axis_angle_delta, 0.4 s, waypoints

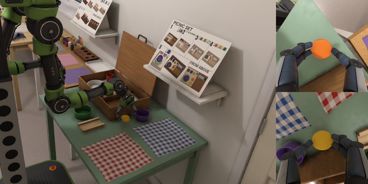R 524 -211 63, 0 0 -100, -94 34 0, 48, tips 0 -33 145, 12 32 146, -12 33 147. L 290 293 69, 0 0 -100, 71 71 0, 48, tips 0 32 145, 12 -32 146, -12 -34 146. Base. Camera -219 -1369 1027, 50 71 -49, 84 -53 9

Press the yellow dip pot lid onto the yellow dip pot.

right position: -0.3 0.6 4.5; rotation: -0.97 0.25 0.08 0.5; gripper: 3.5; thumb: 0.0 1.3 -0.2; index: 0.0 -1.0 -0.2; middle: 0.0 -1.1 -0.2
left position: 6.1 -3.4 5.8; rotation: 0.74 0.68 0.05 0.7; gripper: 3.3; thumb: 0.0 -1.3 -0.3; index: 0.0 1.1 -0.2; middle: 0.0 1.2 -0.2
base: 0.0 0.0 0.0
